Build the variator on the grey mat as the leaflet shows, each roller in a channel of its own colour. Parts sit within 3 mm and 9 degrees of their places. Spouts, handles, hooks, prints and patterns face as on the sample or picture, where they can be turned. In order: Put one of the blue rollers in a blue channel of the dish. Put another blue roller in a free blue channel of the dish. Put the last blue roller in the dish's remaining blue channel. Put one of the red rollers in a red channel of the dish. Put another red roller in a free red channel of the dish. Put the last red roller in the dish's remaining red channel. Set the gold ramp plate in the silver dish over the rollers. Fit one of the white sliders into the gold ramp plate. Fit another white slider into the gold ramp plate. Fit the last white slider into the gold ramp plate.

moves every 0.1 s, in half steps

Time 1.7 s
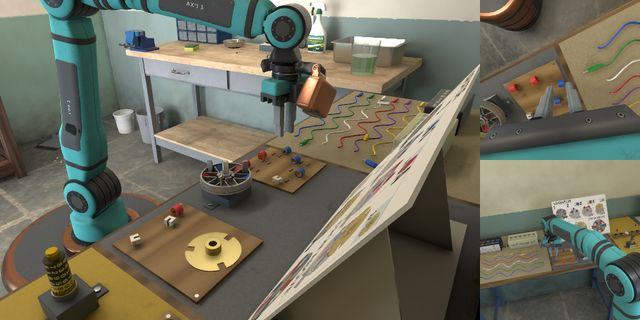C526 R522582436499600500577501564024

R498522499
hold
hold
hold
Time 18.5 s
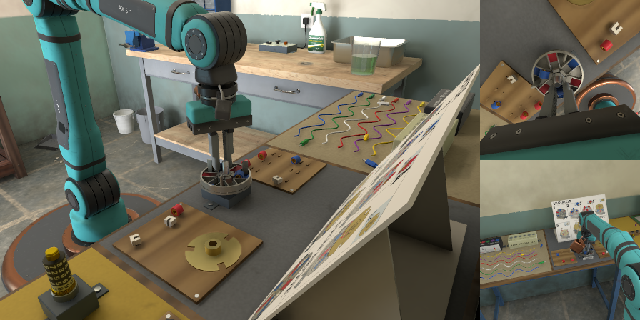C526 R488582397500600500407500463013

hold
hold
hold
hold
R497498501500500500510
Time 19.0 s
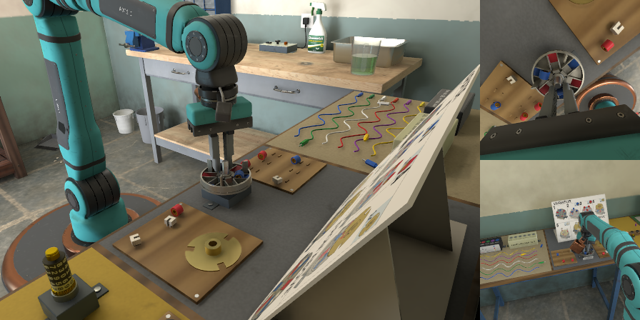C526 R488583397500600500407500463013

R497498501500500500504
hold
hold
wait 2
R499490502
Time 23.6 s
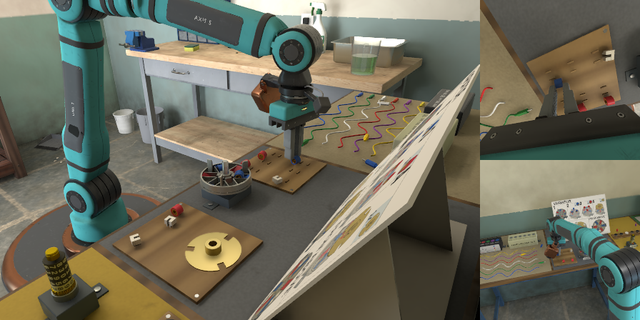C526 R526590423500600500425500434013

R498492499
R496482499500502500500
R488458492500510500500
R475432481500522500500
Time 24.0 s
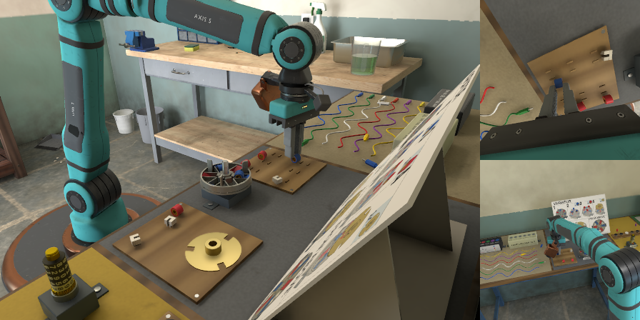C526 R526588423500600500424500435013

R454410463500544500500
R432400445500564500500
R413412427500586500500
R401432415500598500500
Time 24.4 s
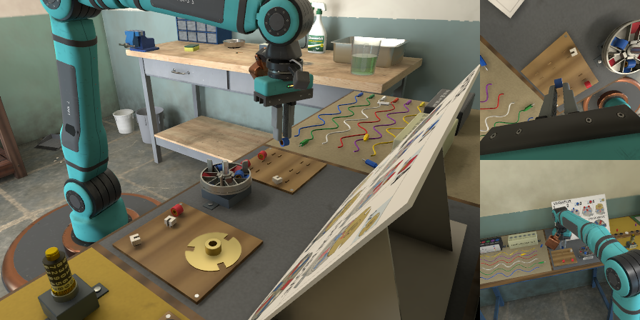C526 R519576417500600500411500454013

R394458408498606499500
R390478407498610499500
R392492408497608501500
R395496413499604502500
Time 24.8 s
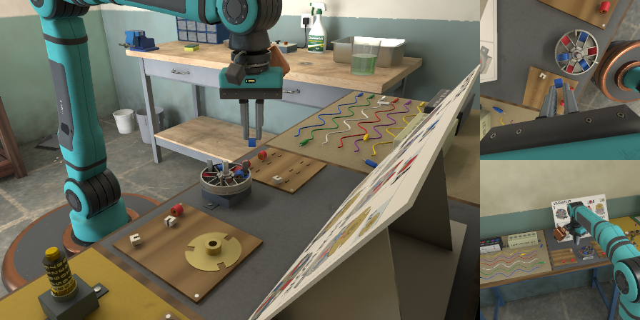C526 R500570401500600500402500517013

R410498424499590502500
R428500439500572500500
R451506460498548499500
R472516478498528499500
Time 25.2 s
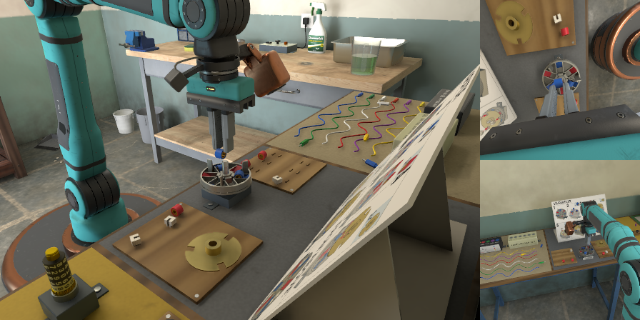C526 R488570390500600501418500557013

R486532491
R494542498
R497542501
R499530502
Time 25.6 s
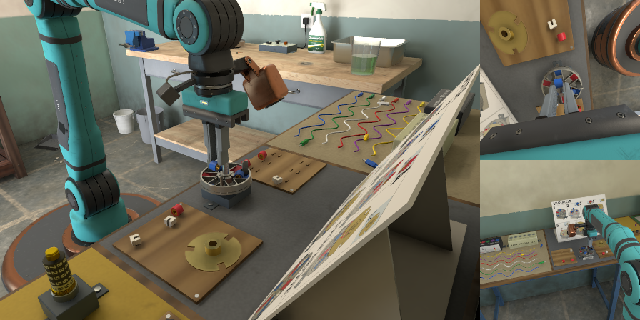C526 R486575389500600500421500562013

hold
R499506502
R499500502500500500500
hold
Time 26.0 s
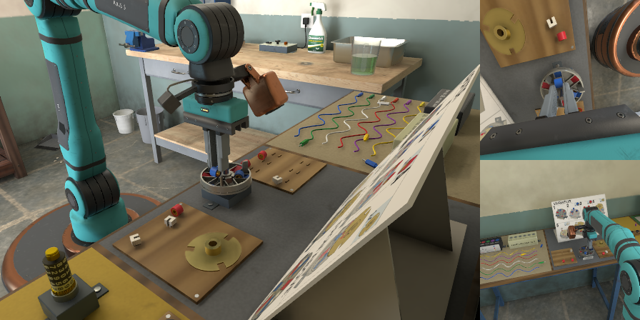C526 R486578389500600500421500562013

hold
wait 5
R499502504
R499504504500502500500
R499508504
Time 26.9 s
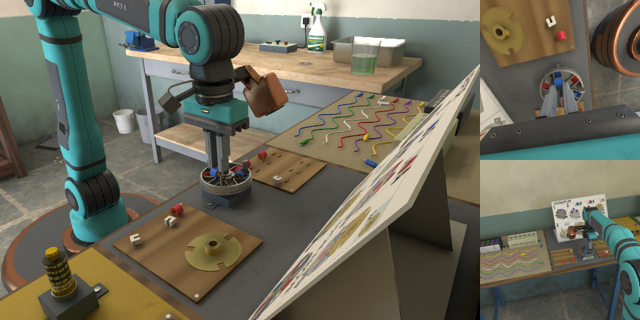C526 R487579389500600500422500562013

R499510502
R499510502
R499510502
R499510502
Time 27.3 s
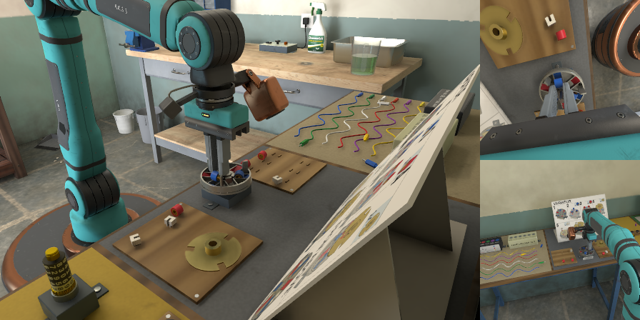C526 R487580389500600500422500563013

R499510502
R497510501
R497508501
hold
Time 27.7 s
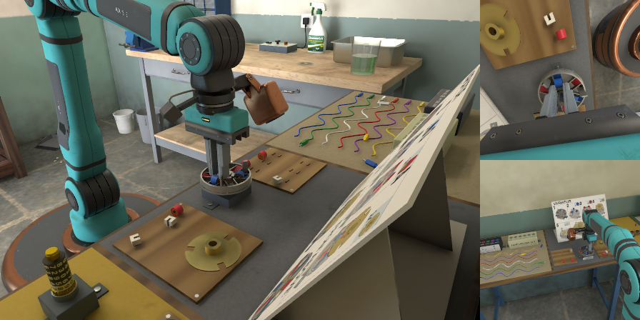C526 R487583389500600500422500563013

hold
hold
R499498502
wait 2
R499498502500500500510
R499498502500500500504
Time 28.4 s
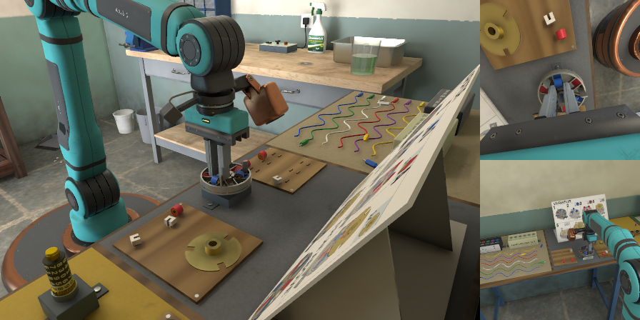C526 R487583389500600500422500563023

hold
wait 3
R497488501
R497478501
R497458501
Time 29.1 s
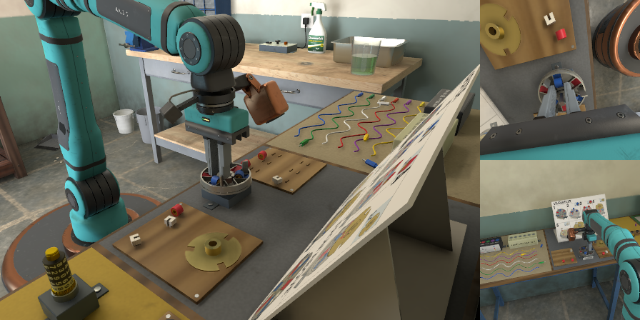C526 R487582389500600500422500563017

R499444502500502500507
R502446507500506500500
R507458515500514500500
R520478534500534500500
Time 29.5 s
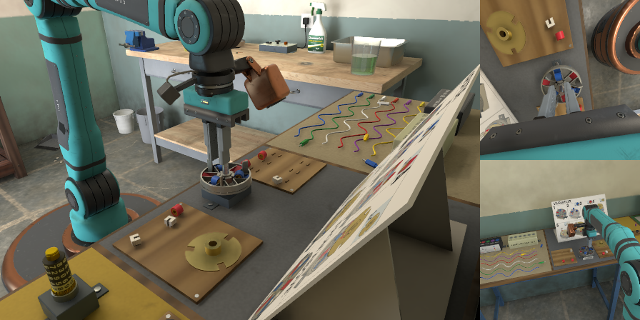C526 R487574390500600500424500565017

R534490554500554500500
R547496578500578500500
R556498594500596500500
R563500606500606500500
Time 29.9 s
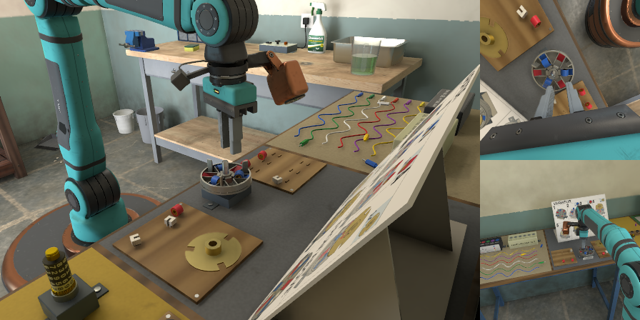C526 R492573398500600500445500584024

R566506610500612500500
R566522610500612500500
R564542607500610500500
R556558596501598498500
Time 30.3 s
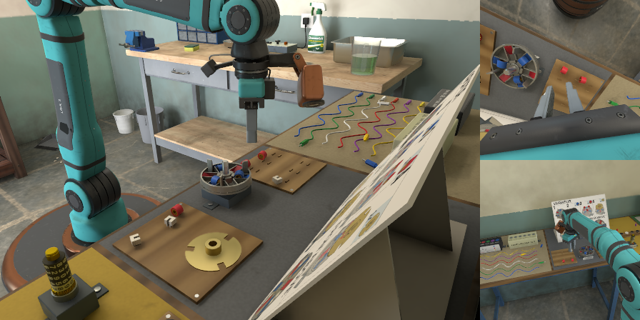C526 R504576417499600500510500600024

R546562580501582498500
R532552555501558498500
R520534534500536500500
R509518518
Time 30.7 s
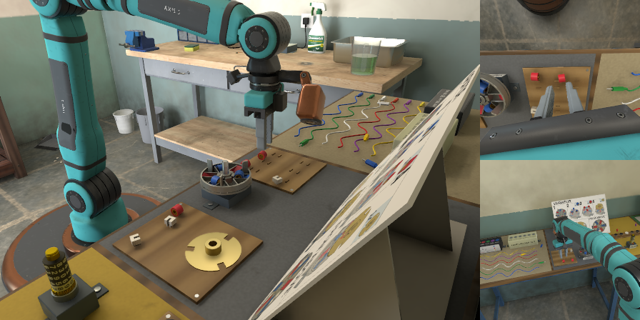C526 R510585427500600500546500589024

hold
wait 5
R498498499
hold
hold
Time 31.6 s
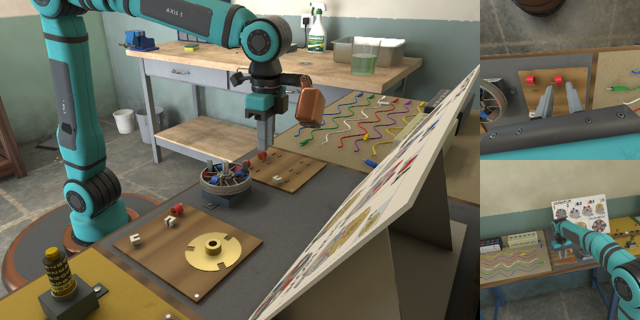C526 R511586428500600500548500588024

R496504499
R496510499
R496516499
R498518499500498500500
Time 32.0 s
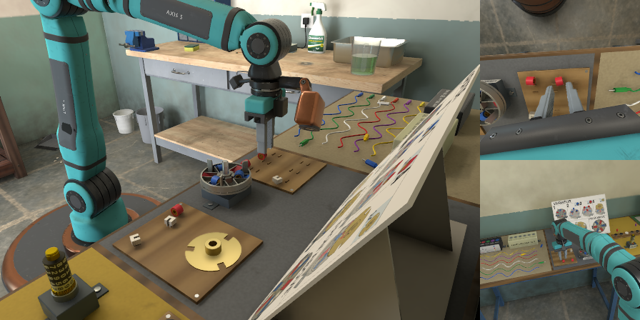C526 R511588428500600500548500588024

R499514502
R499510502
hold
hold
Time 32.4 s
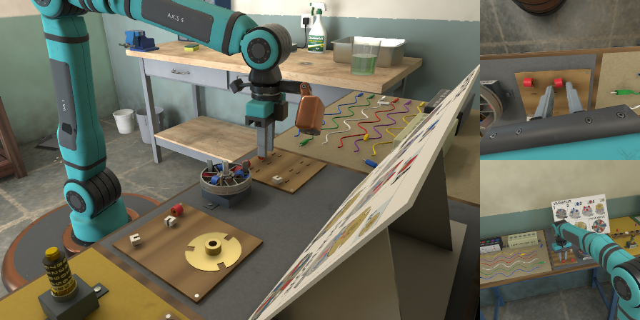C526 R511590428500600500547500588024

hold
R498498499501500498486
hold
hold
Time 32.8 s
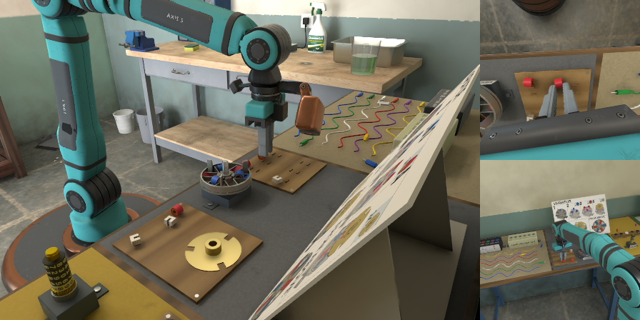C526 R511590428500600500547500588013

R497498501
hold
R497498501500500500496
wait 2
R498490499
R495478496
R485450482498496499500
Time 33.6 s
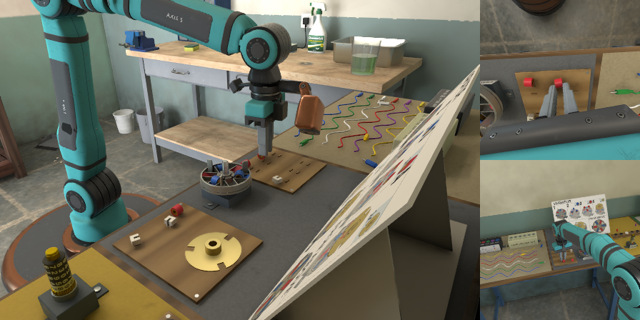C526 R511589428500600500547500588013

R472422465498490499500
R449402434500480500500
R427398405500472500500
R409418379500466500500
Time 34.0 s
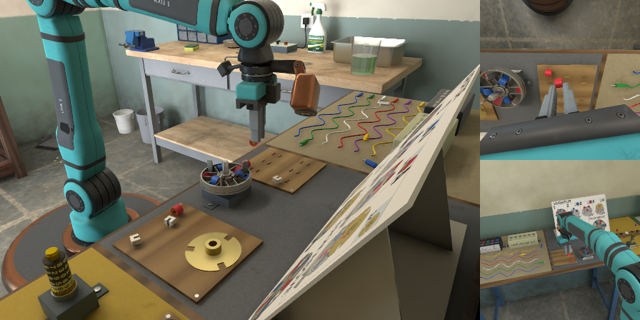C526 R505577419500600500540500592013

R399442370499462502500
R404468375499464502500
R415486390499468502500
R437502419497476501500
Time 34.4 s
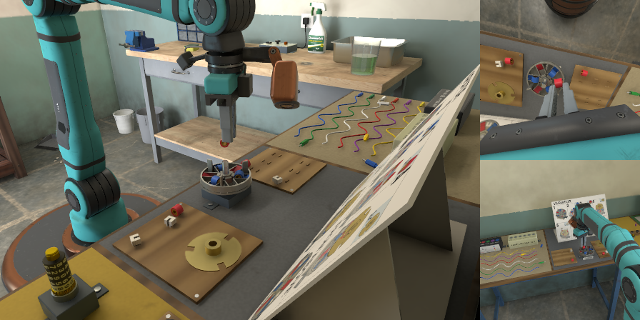C526 R491570402500600501523499597013

R458512450
R479530476497492501500
R491544490
R496546499500498500500
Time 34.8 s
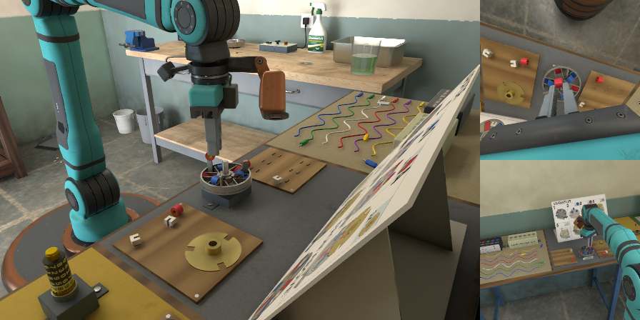C526 R485573393500600500515500599013

R499536502
hold
R499508502
hold
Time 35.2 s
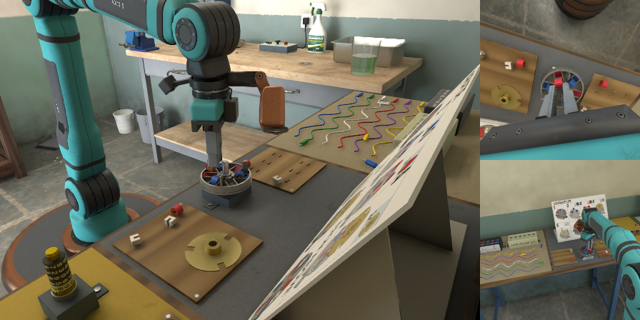C526 R485578393500600500514500599013

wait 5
R499498504
hold
hold
R499500502
R499502502
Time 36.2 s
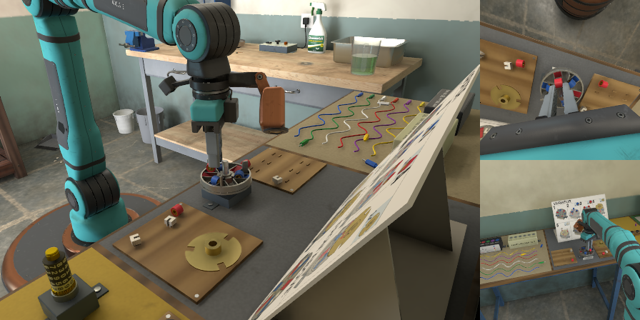C526 R485578393500600500514500599013

R499506502
R499510502
R499510502
R499510502
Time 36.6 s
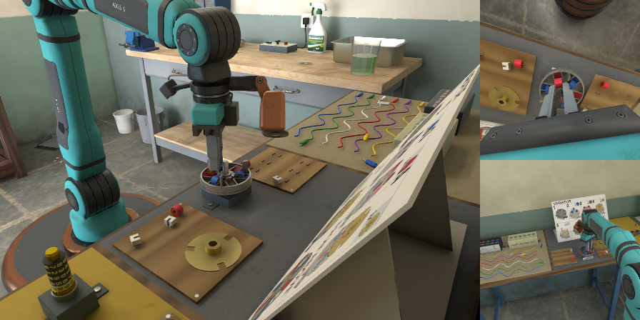C526 R485580394500600500514500599013

R499508502
R497508501
R497506501
hold
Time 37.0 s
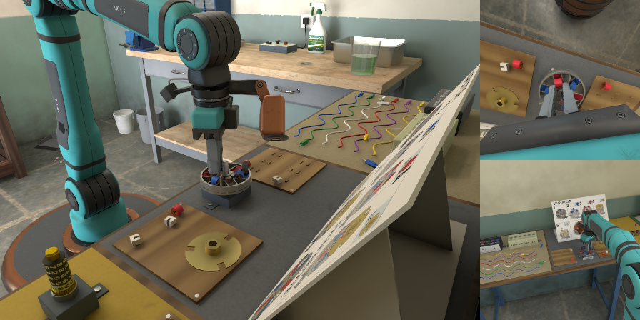C526 R485582393500600500514500599013

hold
R499498502
hold
hold
R499498502500500500510
R499498502500500500504
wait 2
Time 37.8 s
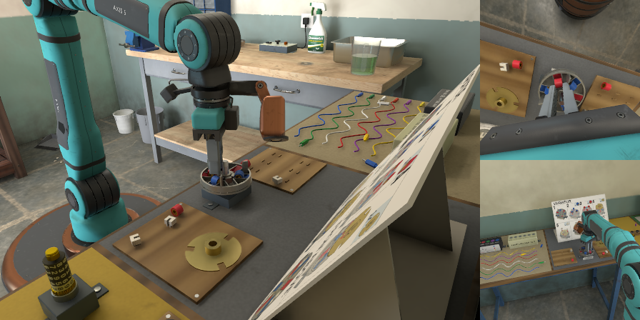C526 R485582394500600500514500599016

hold
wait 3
R497488501
R497478501
R499460502
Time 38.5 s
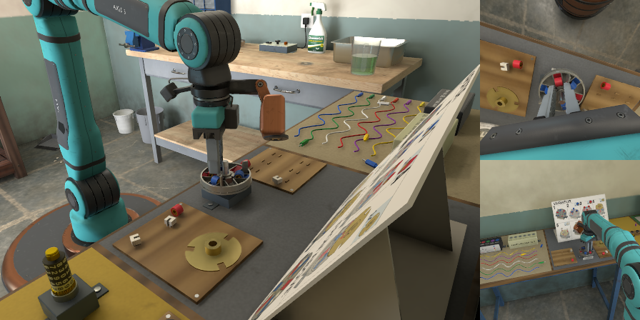C526 R485581394500600500514500599017

R501448504500502500507
R509452516500512500500
R520466534500524500500
R540484562500546500500
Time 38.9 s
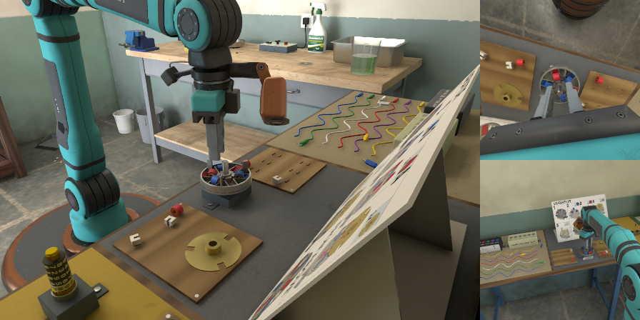C526 R486574395500600500519500598024

R556500587500564500500
R566520601500576500500
R566540603500576500500
R553558584500562500500
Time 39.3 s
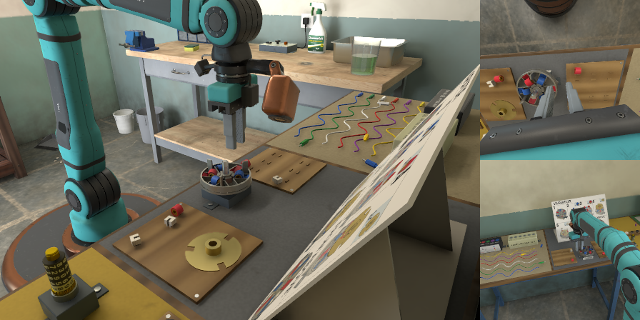C526 R494575407500600500549500587024

R538564560500544500500
R520552534501526498500
R509536516
R502516507
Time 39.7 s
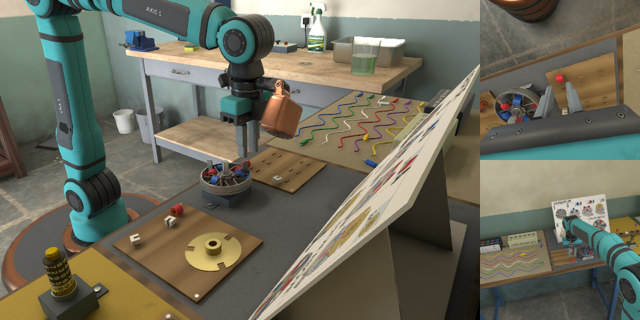C526 R500585416499600500568500573024

hold
hold
hold
R498504499500498500500
R497512501500496500500
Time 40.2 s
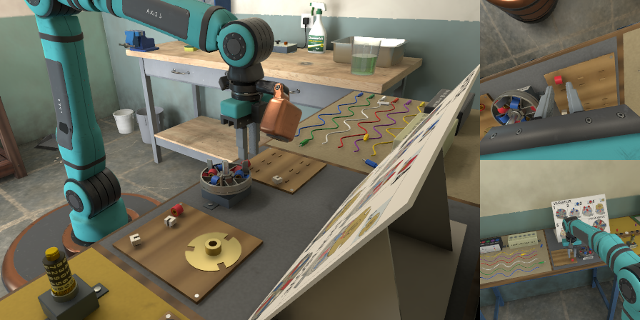C526 R501586417500600500569500572024

R497518501500494500500
R497520501
R500516500
hold
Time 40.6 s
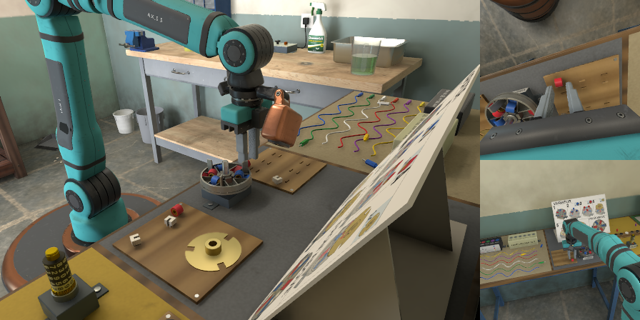C526 R501589417500600500567500574024

hold
R497500501
R497500501500500500486
hold
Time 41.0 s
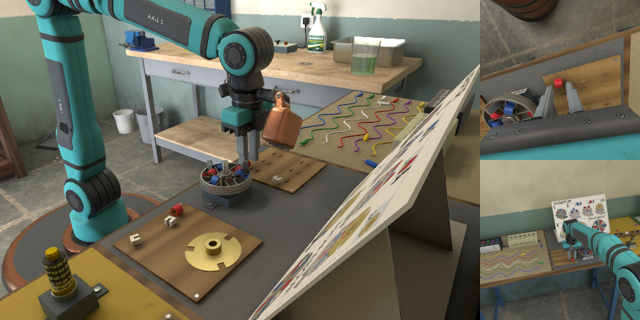C526 R501590417500600500567500574018

hold
hold
hold
R497498501500500500496
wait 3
R498492499498502499500
R499480497498506499500
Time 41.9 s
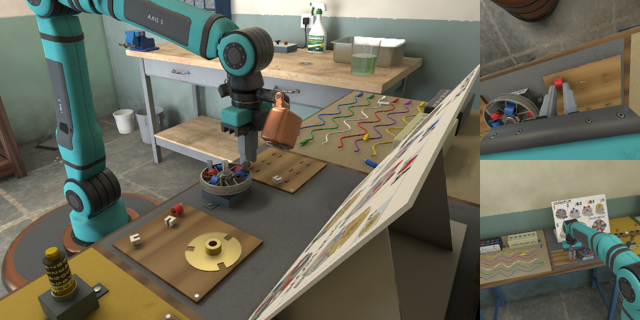C526 R501590417500600500567500574013

R494452492500520500500
R491424482500540500500
R485404469500566500500
R482398460500586500500
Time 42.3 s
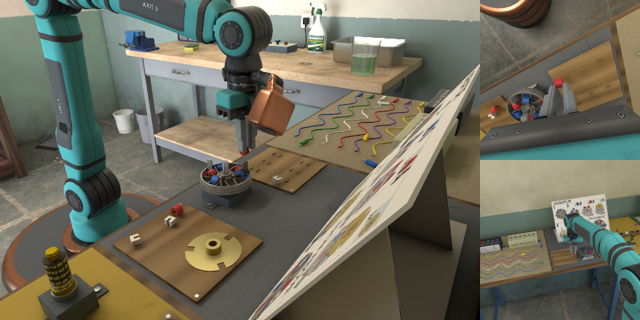C526 R499579414500600500583500556013

R478416452500602500500
R476440447500610500500
R477466445499614502500
R477484445499616502500
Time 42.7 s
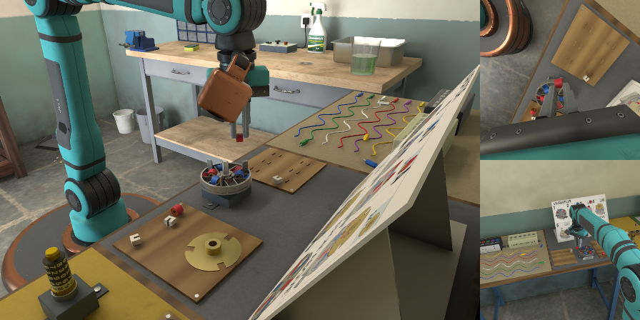C526 R496570406500600500600500500013

R478492448499612502500
R478498452500604500500
R482504462500584500500
R485514471500564500500
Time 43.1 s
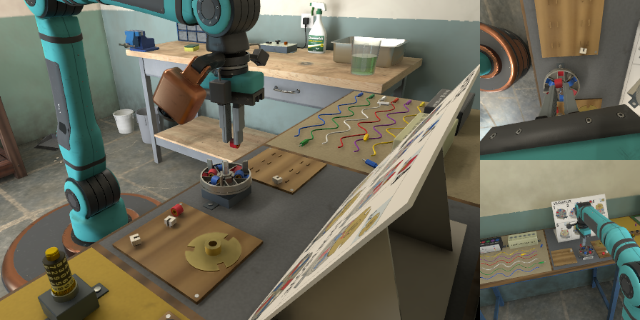C526 R493570398500600500586500448013

R491530484499538502500
R494544492499520502500
R499544497
R498534499
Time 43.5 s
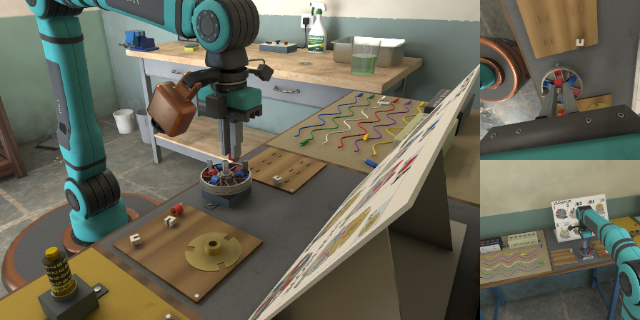C526 R492576396499600500579501438013

hold
R497508501
hold
R499498502
hold
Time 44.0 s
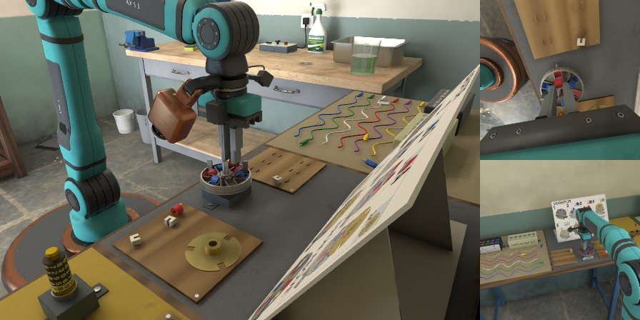C526 R492578396499600500579501438013

hold
R499500502
R499504502501498498500
R499508502
R497510501
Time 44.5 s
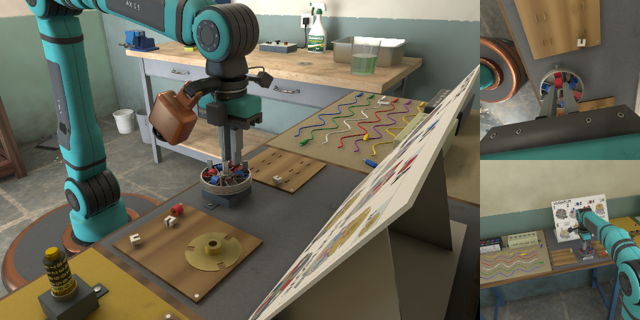C526 R492579396500600500579500439013

R497510501
R497508501
R499508502
R499508502
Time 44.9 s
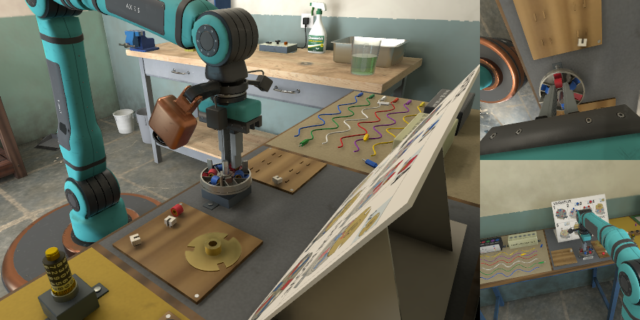C526 R492581396500600500579500439013

R499506502
hold
R497500501
hold
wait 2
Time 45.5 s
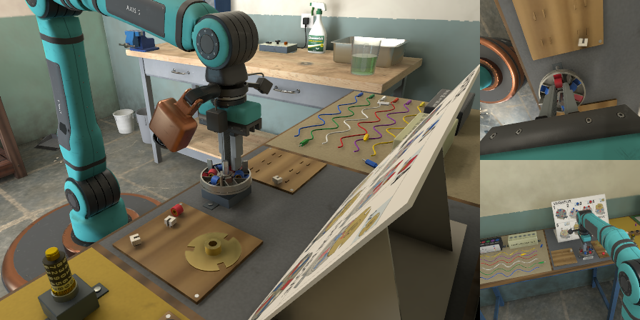C526 R492582396500600500579500439013

R499498502498500499510
R499498502498500499504
hold
R499496502500500500500
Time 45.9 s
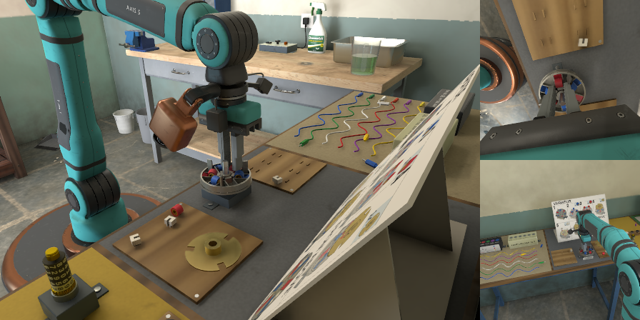C526 R492582397500600500579500439017

hold
hold
R498498499
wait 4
R499488502
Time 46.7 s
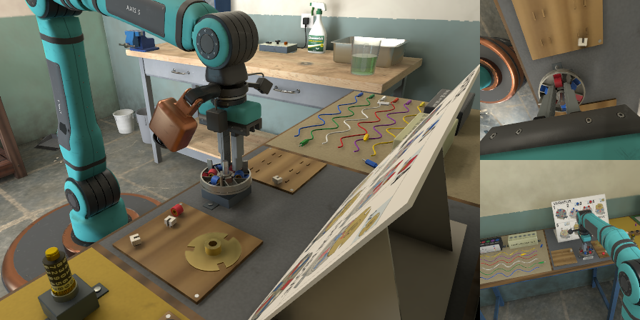C526 R492582396500600500579500439017

R499478502
R499460502
R496448501500502500507
R491452495500512500500
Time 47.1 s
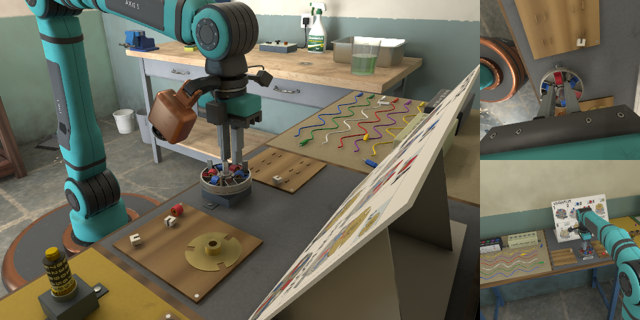C526 R492577396500600500579500439024

R485466488500526500500
R472484476500552500500
R460492463500574500500
R449496453500594500500
